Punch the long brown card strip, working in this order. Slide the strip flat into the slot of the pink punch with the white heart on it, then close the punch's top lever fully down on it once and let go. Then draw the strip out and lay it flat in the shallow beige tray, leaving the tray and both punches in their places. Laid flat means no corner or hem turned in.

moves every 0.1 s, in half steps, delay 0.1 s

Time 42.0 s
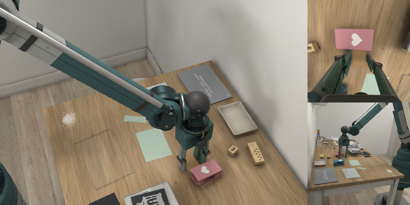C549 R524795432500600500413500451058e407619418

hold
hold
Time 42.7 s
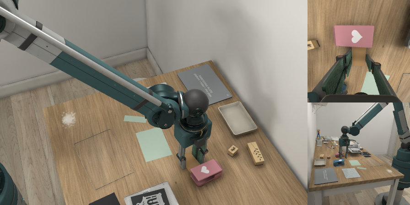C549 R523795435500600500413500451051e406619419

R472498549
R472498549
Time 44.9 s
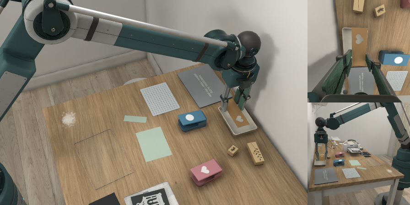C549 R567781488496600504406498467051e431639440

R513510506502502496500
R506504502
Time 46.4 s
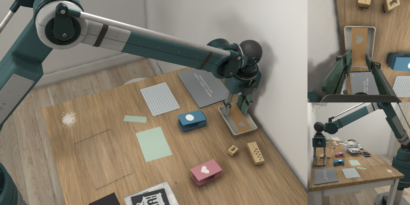C549 R570791489498600506405500468051e436645441

R500512500
hold
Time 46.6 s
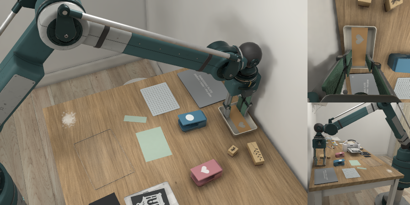C549 R570793489498600506405500468051e437646442

hold
R500502500500500500507
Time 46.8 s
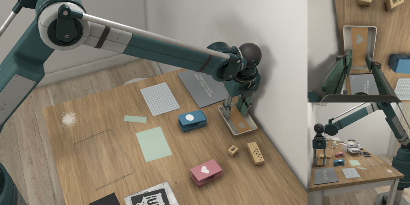C549 R571793489498600506405500468051e437646442

hold
hold
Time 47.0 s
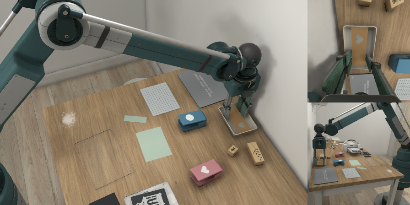C549 R571793489498600506405500468051e437646442

hold
hold
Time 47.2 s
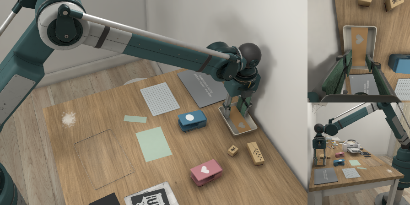C549 R571793489498600506405500468052e437646442

hold
hold
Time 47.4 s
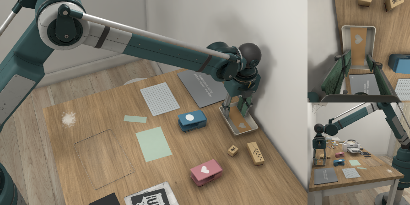C549 R571793488498600506405500468058e437646442

hold
R502494501500500500504
R502484501
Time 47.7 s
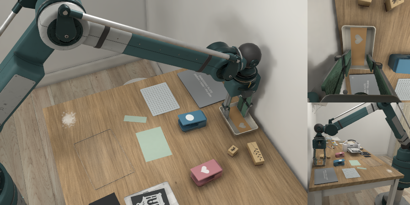C549 R571793489498600506405500468061e437646442

R502464501
R500444500
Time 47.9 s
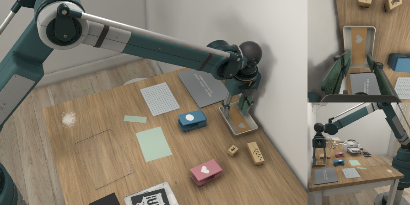C549 R571791489498600506405500468062e437645442

R491430501498500499500
R481428503493500497500
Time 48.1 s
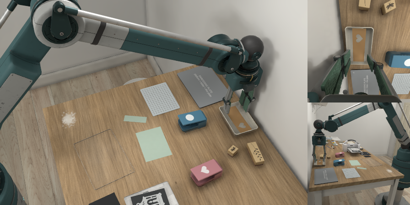C549 R571784489498600505405500468062e435643441

R462430503485500494500
R444432504479500493500
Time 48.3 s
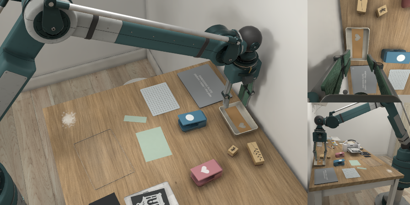C549 R568776489499600502405500469062e431639441

R435434505475498492500
R437442504473500493500
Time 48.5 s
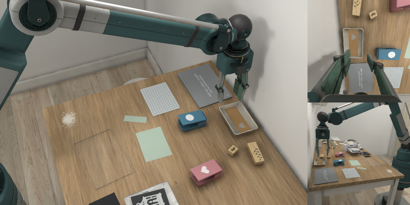C549 R561768489502600494405500469062e423634442

R449456502478500495500
R468474504486500496500
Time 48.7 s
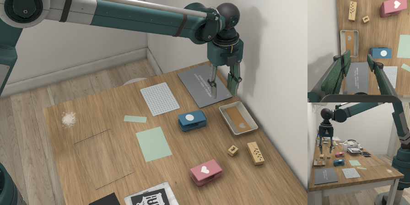C549 R555762489506599485405501468062e416629443

R485488500492500499500
R495496502
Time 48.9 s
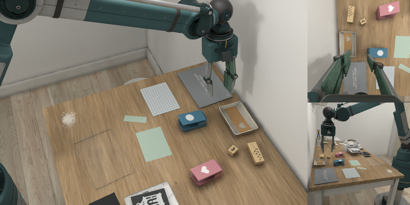C549 R552760490507598481405501468062e412626443

hold
hold
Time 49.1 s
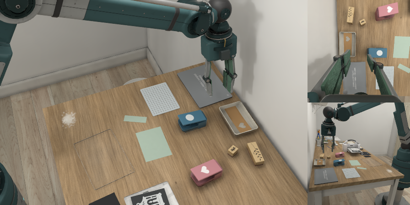C549 R552760490507598480405501468062e411626444

hold
hold
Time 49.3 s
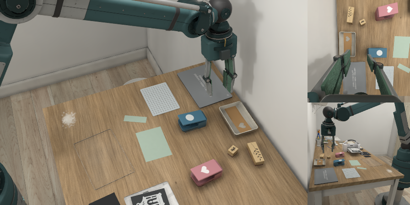C549 R552760490507598480405500468062e411626444

R500500500
hold
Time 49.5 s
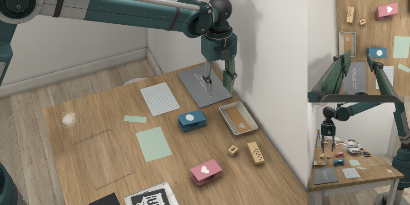C549 R552760490507598480405500468062e411626444

hold
hold
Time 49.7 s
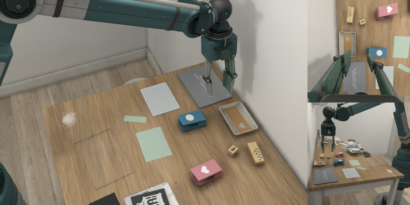C549 R552760490507598480405500468062e411626444

hold
hold
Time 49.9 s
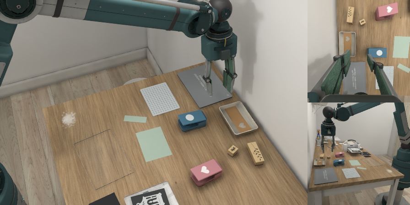C549 R552760490507598480405500468062e411626444

done
